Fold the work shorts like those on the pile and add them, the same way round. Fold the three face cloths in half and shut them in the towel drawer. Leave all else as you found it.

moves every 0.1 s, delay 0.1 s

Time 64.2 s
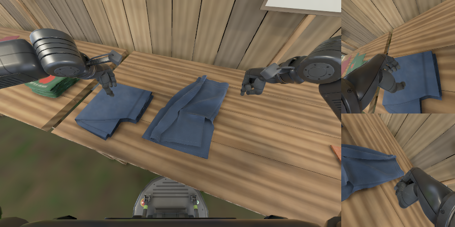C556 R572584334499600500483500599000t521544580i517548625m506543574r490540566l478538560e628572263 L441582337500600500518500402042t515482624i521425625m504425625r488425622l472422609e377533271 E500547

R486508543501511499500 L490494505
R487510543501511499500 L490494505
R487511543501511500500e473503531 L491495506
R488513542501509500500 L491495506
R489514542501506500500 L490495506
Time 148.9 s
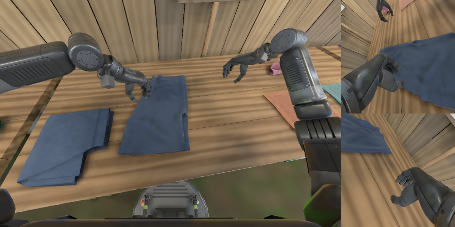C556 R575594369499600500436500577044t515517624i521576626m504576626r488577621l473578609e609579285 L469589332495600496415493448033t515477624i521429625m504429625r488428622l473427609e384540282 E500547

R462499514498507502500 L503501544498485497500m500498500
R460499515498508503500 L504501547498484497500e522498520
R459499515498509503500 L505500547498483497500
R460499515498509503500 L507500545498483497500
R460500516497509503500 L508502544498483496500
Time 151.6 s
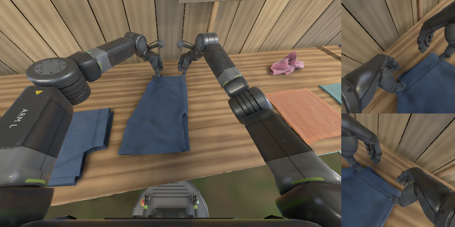C556 R516605395478597488477507597044t515517624i521576626m504576626r488577621l473578609e563573307 L484605396523597489481493402043t515482624i521424625m504424625r488423622l472422609e431551308 E500547

R500501498 L501501498501500500500
R499504497501501500500 L502504498502500500500
R498508497 L503508497502500500500
R497510498501500501500 L504509497503500500500
R497510498501500501500 L504509497503500501500
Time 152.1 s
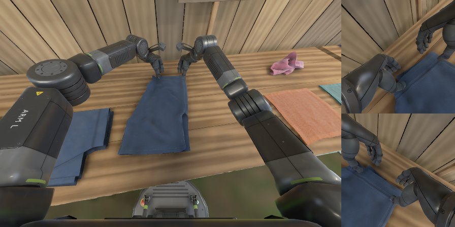C556 R516608395478597489478506597044t515517624i521576626m504576626r488577621l473578609e563575306 L485608396523597491481495402043t515482624i521424625m504424625r488423622l472422609e431552308 E500547

R498509498502500501500 L503508498
R498507498 L503507498502500501500
R499506498501500500500 L503505498502500500500
hold
hold
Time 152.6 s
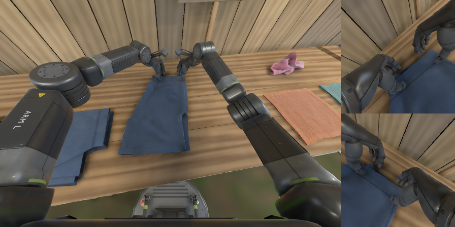C556 R515612395477597491478504597044t515517624i521576626m504576626r488577621l473578609e564578305 L487612396522597494481498402043t515482624i521424625m504424625r488423622l472422609e430554308 E500547

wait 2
R500500498 L500500499
R500501498 L500502498
R499503498 L501502498
R499503498 L501502498
R499503498 L501503498t500501500
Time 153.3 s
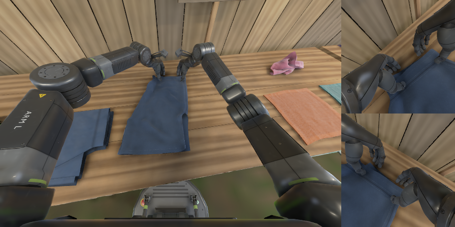C556 R515613395477597491478504597044t515517624i521576626m504576626r488577621l473578609e564579305 L487613396522597494481499402043t515482624i521424625m504424625r488423622l472422609e430554308 E500547

R499503498
R499504498 L501503499
Lt501502501
hold
Rt500500501
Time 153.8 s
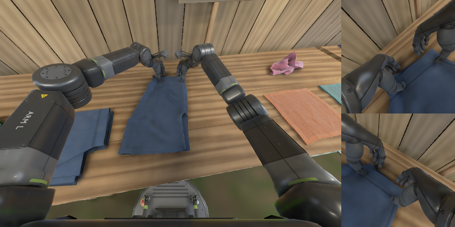C556 R514613395477597492478503597044t515517624i521576626m504576625r488576621l473578609e563579305 L487613396522597494481498402043t515482624i521424625m504424625r488423621l472422609e431555309 E500547

hold
Rr500501501
Rt501500500 Lt501502501
hold
Rm499500500r499501501
Rt500506500i500493500m500495500r500495500l500496500 L501503498t500495500i500505500m500505500r500505500l500504500
L501503497t500494499
R500504496i500493500m500495500r500495500l500496500 Lt500494499i500505500m500505500r500505500l500504500
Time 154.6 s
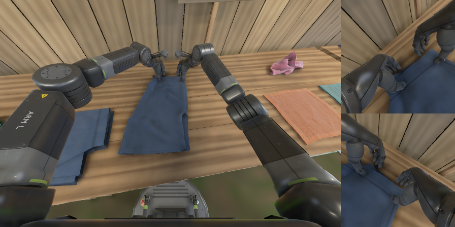C556 R514613395477597492478503597039t515519625i521572626m504574625r487575622l472576609e563579305 L487613396522597494481498402039t514481625i521427625m504426625r488426622l472424609e431555309 E500547

Rt500506500i500493500m500495500r500495500l500496500 L500503497t501494500i500505500m500505500r500505500l500504500
R501504496t500506500i500493500m500495500r500495500l500496500 L500502497i500505500m500505500r500505500l500504500
Rt500506500i500493500m500495500r500495500l500495500 Li500505500m500505500r500505500l500505500
R501503497t500507499i500492499m500495500r500495500l500495500 L500502498t500494500i500505500m500505500r500505500l500505500
R501503497t500507499i500492499m500495500r500495500l500495500 L500503497t500494500i500505500m500505500r500505500l500505500
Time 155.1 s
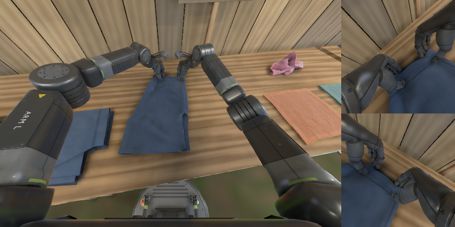C556 R514613394477597491478503597025t515525625i521562626m504566625r488568621l472570609e564580305 L487613395522597494481498402027t515477625i521434625m504434625r488433622l472430609e429554309 E500547

R501504497t500507500i500493500m500495500r500495500l500494500 Lt500493500i500505500m500505500r500505500l500506500
R501503497t500506500i500495500m500495500r500495500l500494500 L500503497t500492499i500506500m500505500r500505500l500506500
R501503497t500507500i500494500m500495500r500495500l500494500 Lt500497499i500506500m500506500r500505500l500506500
R501504497t500508499i500493499m500494500r500495500l500494500 L500503497i500506499m500506499r500505500l500506500
R501504497i500492498m500494499r500495500l500494500 Li500507499m500506499r500505500l500506500
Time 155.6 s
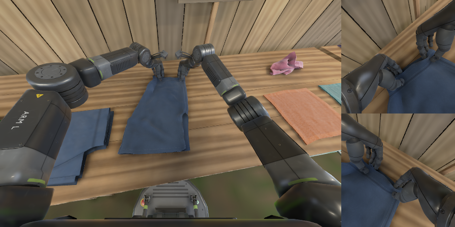C556 R514613393477597491478503597012t515530625i521554627m504560626r488561621l472561610e565581305 L487613395522597494481498402017t515473625i521442626m504441626r488441622l472439609e428554308 E500547

R502504497t500503499m500494499r500495500l500494500 L500503497i500506500m500506500r500505500l500506500
R502504497m500494499r500495500l501494500 Lm500505500r500506500l501506500
Ri499498499m500494500r500495500l501494500 Li500505500m500505500r500506500l501506500
Rm500494500r500495500l501495500 L499503497i500507498m500507499r500506500l501505500
Rm500494499r500495500 Lm500507499r500505500
